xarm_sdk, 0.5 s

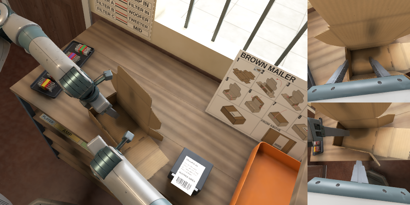R 454 43 78, 16 47 -87, 16 -88 -45, 0. L 561 188 80, 39 4 -92, 8 -100 -1, 81. Base. Camera 334 -270 888, 40 39 -83, 79 -60 10
right.set_servo_cartesian([453.8, 43.3, 77.6, -152.9, -12.6, 3.9])
right.set_gripper_position(0)
left.set_servo_cartesian([560.6, 187.7, 79.6, -179.2, -23.3, 4.4])
left.set_gripper_position(536)
base.move(0.0, 0.0, 0.0)

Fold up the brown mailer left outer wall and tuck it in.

right.set_servo_cartesian([434.8, 26.3, 35.6, -150.4, -8.2, 4.3])
right.set_gripper_position(1)
left.set_servo_cartesian([565.5, 174.8, 42.2, -177.0, -34.6, 3.0])
left.set_gripper_position(528)
base.move(-0.9, 0.3, 0.0)
